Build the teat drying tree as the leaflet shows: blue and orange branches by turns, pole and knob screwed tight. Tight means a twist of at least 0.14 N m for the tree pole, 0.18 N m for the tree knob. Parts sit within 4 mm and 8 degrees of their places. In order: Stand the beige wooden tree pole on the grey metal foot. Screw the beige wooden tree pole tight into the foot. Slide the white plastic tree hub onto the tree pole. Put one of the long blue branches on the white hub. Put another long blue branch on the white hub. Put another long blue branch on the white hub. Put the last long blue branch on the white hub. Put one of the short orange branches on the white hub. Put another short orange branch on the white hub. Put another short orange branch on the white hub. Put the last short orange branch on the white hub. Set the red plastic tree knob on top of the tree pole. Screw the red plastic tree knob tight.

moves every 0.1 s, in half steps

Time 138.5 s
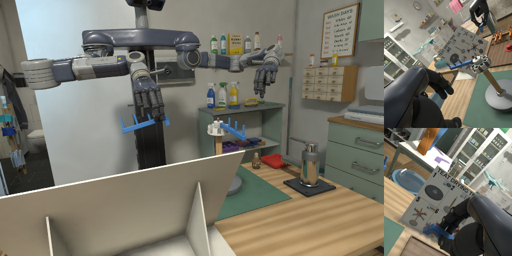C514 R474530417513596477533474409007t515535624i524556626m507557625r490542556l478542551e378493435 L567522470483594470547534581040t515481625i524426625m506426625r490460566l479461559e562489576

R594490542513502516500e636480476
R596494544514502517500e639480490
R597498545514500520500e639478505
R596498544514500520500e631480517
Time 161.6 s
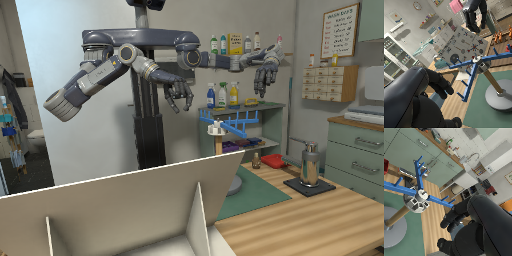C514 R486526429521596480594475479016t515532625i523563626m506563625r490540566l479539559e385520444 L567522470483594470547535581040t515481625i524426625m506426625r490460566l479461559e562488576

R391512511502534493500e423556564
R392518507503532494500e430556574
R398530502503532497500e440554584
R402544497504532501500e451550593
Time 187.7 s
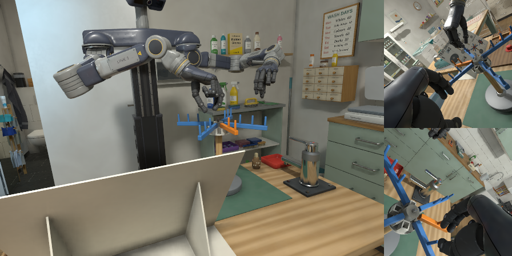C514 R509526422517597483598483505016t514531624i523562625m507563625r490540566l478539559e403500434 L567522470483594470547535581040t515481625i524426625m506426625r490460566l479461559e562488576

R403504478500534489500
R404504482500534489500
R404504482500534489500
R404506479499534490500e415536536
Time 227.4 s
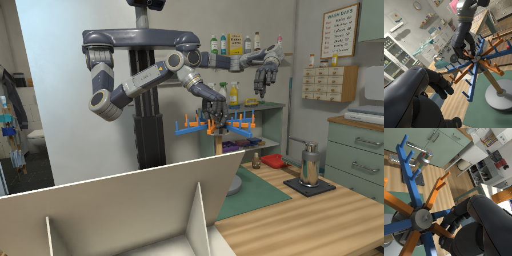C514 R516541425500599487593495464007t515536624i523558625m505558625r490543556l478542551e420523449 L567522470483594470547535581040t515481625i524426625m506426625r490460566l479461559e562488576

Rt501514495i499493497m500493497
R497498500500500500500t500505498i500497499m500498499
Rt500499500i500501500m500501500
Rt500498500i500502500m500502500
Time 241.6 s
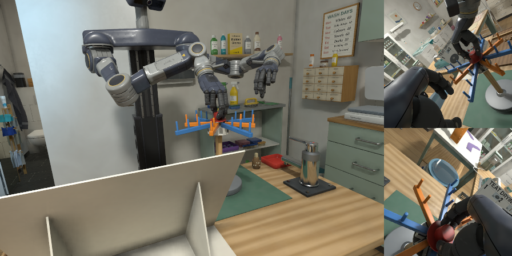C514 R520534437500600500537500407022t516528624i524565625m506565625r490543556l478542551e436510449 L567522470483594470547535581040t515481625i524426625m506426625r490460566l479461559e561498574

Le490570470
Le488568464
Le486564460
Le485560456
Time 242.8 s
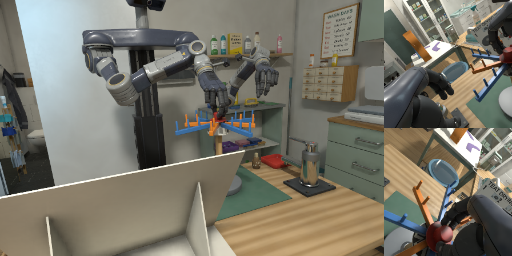C514 R520532438500600500537500407027t515525624i524567625m506568625r490543556l478542551e437509449 L567522471483594471485527595037t515479624i524427625m506427625r490460566l478461559e546533561

R492442500494492497500t500495500i500505500m500505500r500499502l500499503 L497498500518408530500
R465448495490486496500r500498506 L497498500517408528500
R432462491487484496500t500498500m501502500r500499504l501498506e440508467 L496498499515412527500
R410480485486484494500i500501500r500499507e416522465 L490496496511438517500e533474474
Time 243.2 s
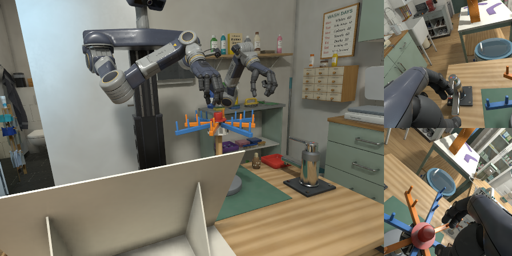C514 R513522436503600494544493411036t515521624i524572625m506572625r490541560l478540555e431508444 L567522470482594470424506565037t515479624i524427625m506427625r491460566l479461559e548532557

R403494483489484494500l500500503e403534475 L482496490507470504500e528474483
R400500486490484496500r500499505l500500502e398538485 L468498481508482500500e529474472
R400500486487484496500l500500502e394538494 L452498471510480499500
R401500485487484496500e390540504 L442498461513476499500
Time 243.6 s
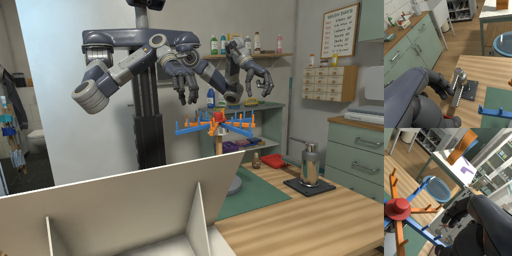C514 R492521432509598485554482418037t515521624i524572625m507572625r490540566l478539559e408516441 L561522466486595473412501548037t515479624i524427625m506427625r491460566l479461559e555526550

R403502483490484496500e388540517 L435498457514472500500e539450403
R404502482490484496500e389538527 L435498457514472497500e539432400
R407502485490484496500e393538540 L438496457514472497500e542398409
R412500488490486496500e402536551 L437496458513472499500e542356411
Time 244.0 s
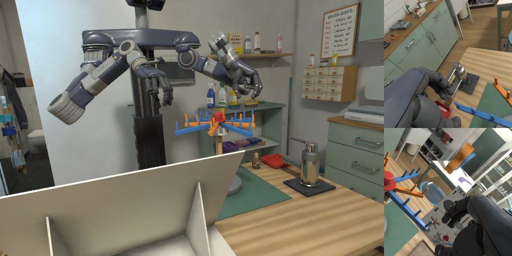C514 R471521428515596478563473427037t515521624i524572625m507572625r490540566l479539559e384524447 L547522456493598481404498529037t515479624i524427625m506427625r491460566l479461559e564511529

R420500489492488497500e412532558 L438496460513470499500e522336406
R438500491494490497500e434524550 L438498460514468500500e491350397
R459500495496494499500e460516536 L437498455514468500500e463374393
R479500498e480510517 L436498454513470499500e443398396
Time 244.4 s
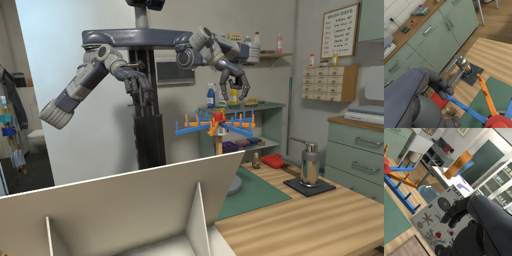C514 R458521426519595474568468434037t515521624i524572625m507572625r490540566l479539559e369530458 L534522447497599490400498505037t515479624i524427625m506427625r491460566l479461559e563479507

Re494502503 L437496455513470499500e429418404
R500500500500500500500 L442508461513474499500e429444419
L452524468510478499500e433464434
L469530483506486500500e455482460
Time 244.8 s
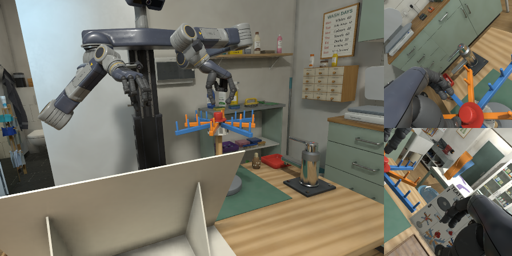C514 R457522425519595474568468434037t515521624i524572625m507572625r490540566l479539559e368530458 L522524438500600499401500485037t515479624i524427625m506427625r491460566l479461559e548465489

L487526496e480496483
L499516501e494502494
R501498504 L501506504e499500499
hold
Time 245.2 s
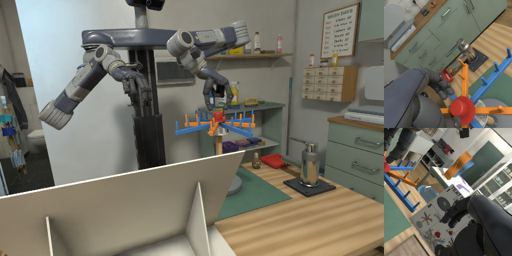C514 R457521425519595474568468434037t515521624i524572625m507572625r490540566l479539559e368530458 L520528437500600500402500483037t515479624i524427625m506427625r491460566l479461559e545464487

L500500503500500500500
hold
hold
hold
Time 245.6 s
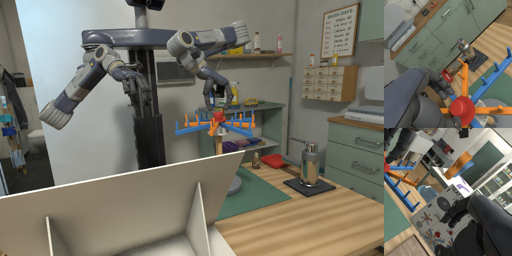C514 R457521425519595474568468434037t515521624i524572625m507572625r490540566l479539559e368530458 L520528437500600500402500483037t515479624i524427625m506427625r491460566l479461559e545464487

R501500504
hold
hold
hold
L500506500e493496496
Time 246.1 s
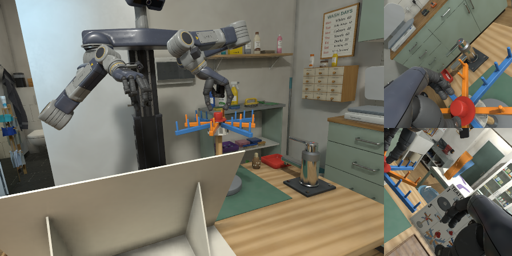C514 R457522425519595474568468434037t515521624i524572625m507572625r490540566l479539559e368530458 L520528437500600500402500483037t515479624i524427625m506427625r491460566l479461559e545464487

L500512497e493494496
L500518500e492494494
L500522503e497500497
L500522503e497500497
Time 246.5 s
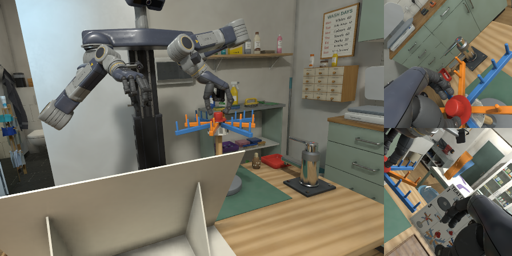C514 R457522425519595474568468434037t515521624i524572625m507572625r490540566l479539559e368530458 L520532437500600500401500483037t515479624i524427625m506427625r491460566l479461559e544463487

L500516503e493496496
L500508503e494494497
hold
hold
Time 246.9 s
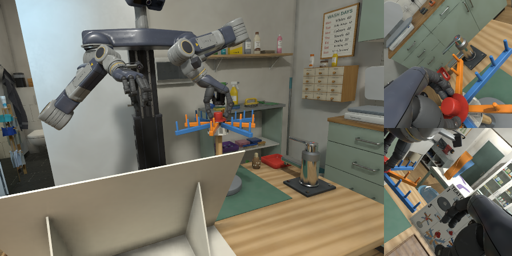C514 R457522425519595474568468434037t515521624i524572625m507572625r490540566l479539559e368530458 L520535437500600500402500483037t515479624i524427625m506427625r491460566l479461559e543462486

hold
Lt500495500i500505500m500504500
hold
Lt500495500i500505500m500504500
Lt500495500i500505500m500504500
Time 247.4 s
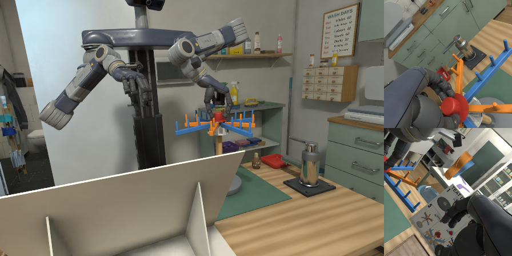C514 R457522425519595474568468434037t515521624i524572625m507572625r490540566l479539559e368530458 L520535437500600500401500483028t515475625i524432625m506431625r491460566l479461559e544462486

Li500505500m500504500
Lt500501500i500505500m500504500
Lt500496499i500501500m500501500
Lt501489498i499503499m500503499r500500498l500500499
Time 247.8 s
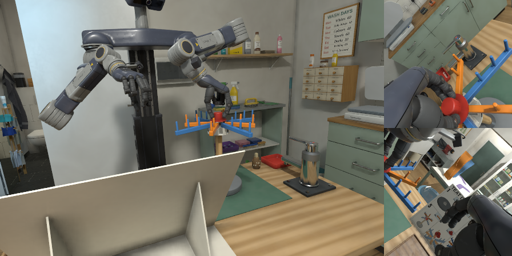C514 R457522425519595474568468434037t515521624i524572625m507572625r490540566l479539559e368530458 L520535437500600500402500483025t515474625i524435626m506434625r491460566l479461559e544462486

Lt501483496i499505498m500505498r500500497l501500497
Lt501483495i499507498m499506497
L500498503500506500500t501483495i499509498m499508497r500500497l501499497
L501500504500520500500r500500497l500500498
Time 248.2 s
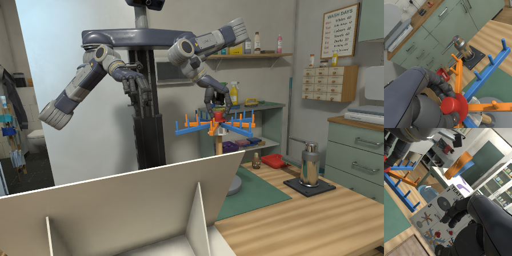C514 R457522425519595474568468434037t515521624i524572625m507572625r490540566l479539559e368530458 L520535436500600500401500487022t516472624i524435626m506434625r491460562l479460556e544462486

L501500504500546500500l500500498
L500500506499580501500r499500497l500500498e535474544
L501500504499602501500
L503500506500610500500t500484495r500499497l500499498
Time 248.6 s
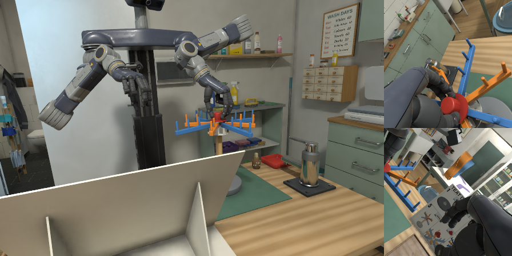C514 R457522425519595474568468434037t515521624i524572625m507572625r490540566l479539559e368531458 L520535437500600500412500547022t517472624i524436626m506434625r490460559l479460554e551458495

L501500504501612501500e575528594
L501500504500612503500e575552606
L501500504497604503500t498484495r499499499l500499498
L500500503499592501500e539534583
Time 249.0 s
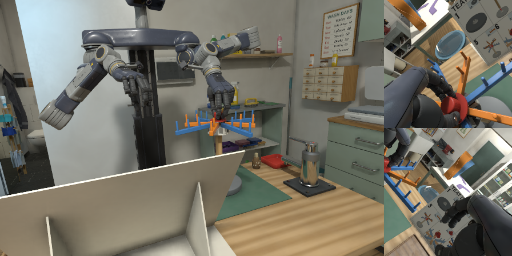C514 R458522425519595474568468434037t515521624i524572625m507572625r490540566l479539559e368530458 L520535437500600501472499596022t517472624i524435626m506434625r490459557l478459552e565464516

L500500503499584501500
L500500503499578501500i498509497r500499499e514510545
L501498501499572501500e507504527
L501498501499570501500e507524516
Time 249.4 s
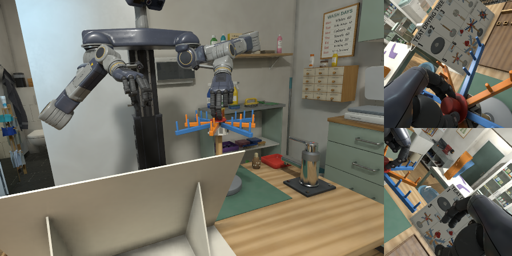C514 R457522425519595474568468434037t515521624i524572625m507572625r490540566l479539559e368530458 L520535437501600501528499596022t516472624i524436625m506434625r490458556l478458551e569467526

L501498501499572501500
L501498501499574501500
L500498500500576503500e499564476
L500496500501586501500
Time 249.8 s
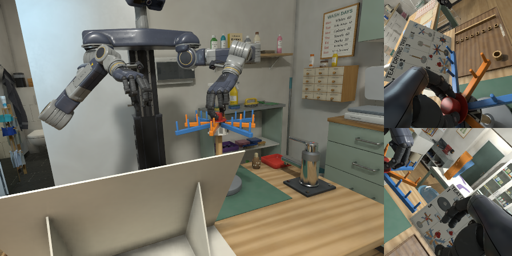C514 R458522426519595474568468434037t515521624i524572625m507572625r490540566l479539559e368530458 L520535437500600500575500566022t516472624i524436625m506434625r490458556l478458551e569480525

L500496500500600500500e477542425
L499498499499608501500
L499496499500612503500e455506396
L499496499501612501500t498484496m501507498r500499499
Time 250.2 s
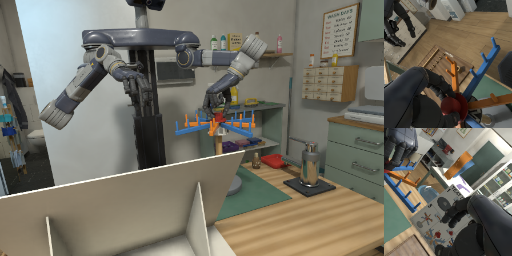C514 R458521426519595474568468434037t515521624i524572625m507572625r490540566l479539559e368530458 L520535437500600500600500490022t516472624i524436625m506434625r490458556l478458551e563486508

L499496499500610500500e436482397
L497496500500596500500
L497496500501576499500
R500498503 L496496501501546499500
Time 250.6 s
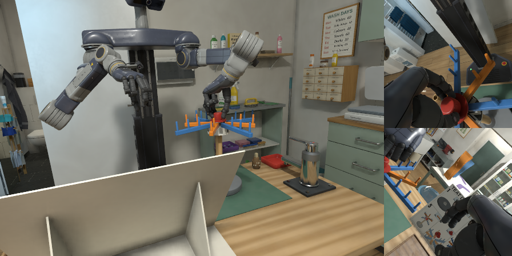C514 R457522425519595474568468434037t515521624i524572625m507572625r490540566l479539559e368530458 L520535437500600500574500433022t515472625i524435625m507434625r490457556l478458551e551483491

L496496501500518500500
hold
hold
hold
hold
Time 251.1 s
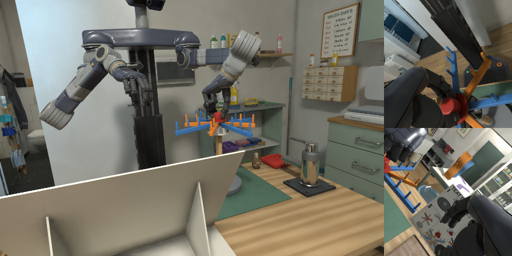C514 R458521425519595474568468434037t515521624i524572625m507572625r490540566l479539559e369530458 L520535437500600500571500430022t515472625i524435625m507434625r490457556l478458551e550483489

Le494512494
Le494520497
Lt499490497i499505498m500505498e493522496
Lt500498500i500501500m500501500
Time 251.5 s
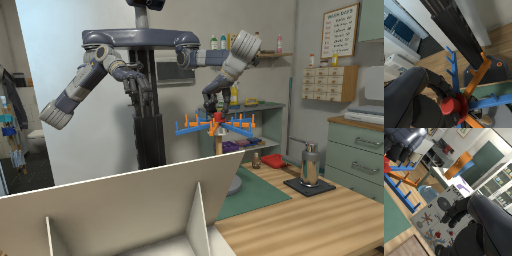C514 R458521425519595474568468434037t515521624i524572625m507572625r490540566l479539559e369530458 L520535437500600500571500430022t515472625i524435625m507434625r490457556l478458551e550487489

L496498501500496500500t500501500i500499500m500499500
L496498501500492500500t500502500i500498500m500497500
L499498501500482500500t499503500i500497500m500496500
L499498501500464500500t499506500i500494500m500494500r500501501l500501501
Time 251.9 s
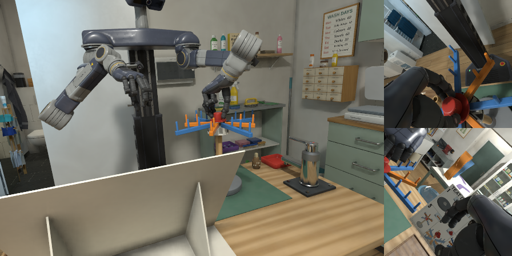C514 R458522425519595474568468434037t515521624i524572625m507572625r490540566l479539559e369530458 L520535437500600500576500435028t516475625i524433626m507431626r490457556l478458551e550488490

L500500503500442500500t499506500i500494500r500501502
L501500504500418500500t500504500r500501505l500501504e547518566
L500498506500402500500r500501504l501501504
L500498506500394500500r500501507l501501506
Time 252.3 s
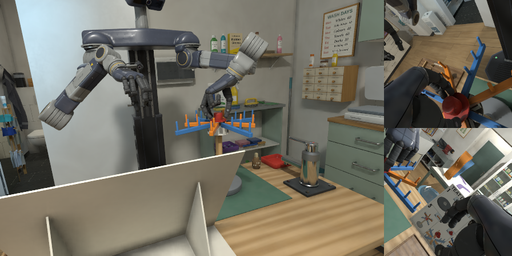C514 R458522425519595474568468434037t515521624i524572625m507572625r490540566l479539559e369530458 L520535437500600500599500487039t515480625i524427626m507426626r490459560l478460554e560492504

L500498503500394500500e541516591
L499498501500394500500r500501504l500501504
L497500503500398500500r500500502l500500502e527490577
L497500503497406500500
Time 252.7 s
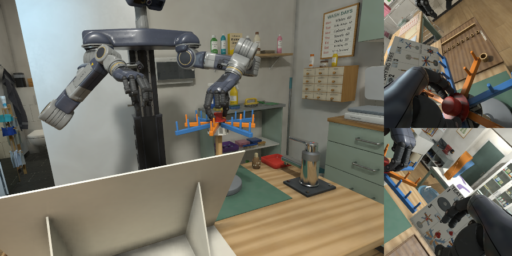C514 R458522426519595474568468434037t515521624i524572625m507572625r490540566l479539559e369530458 L520535437500600501579499562039t515480625i524427626m507426626r490460565l478461559e568493522

L499498501499412499500i499500500r500500501
L497498503500416500500
L497500503500418500500e504476504
L499500501500418500500
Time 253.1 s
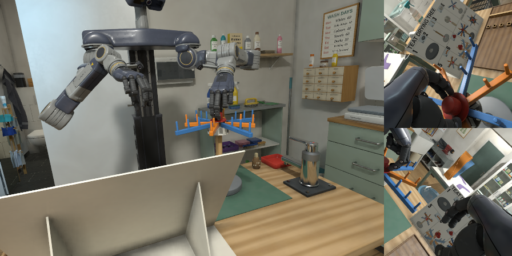C514 R458521425519595474568468434037t515521624i524572625m507572625r490540566l479539559e369530458 L520535437500600500526499596039t515480625i523427626m507426626r490460566l479461559e570487528

L497500500500414500500
L499498501500410500500
L500498500500404500500e476490420
L500498500501398499500
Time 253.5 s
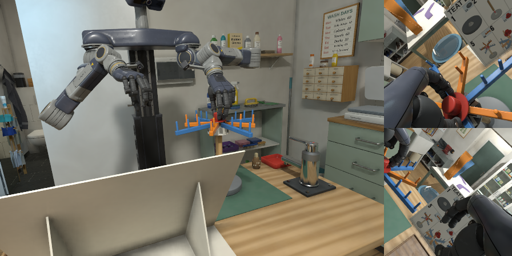C514 R458522425519595474568468434037t515521624i524572625m507572625r490540566l479539559e369530458 L520535437499600500461499592039t515480625i523427626m507426626r490460566l479461559e567484517

L500498500501394499500
L499500501501394499500e440498396
L497502503503394497500e438458402
L499500504503394497500e435428416
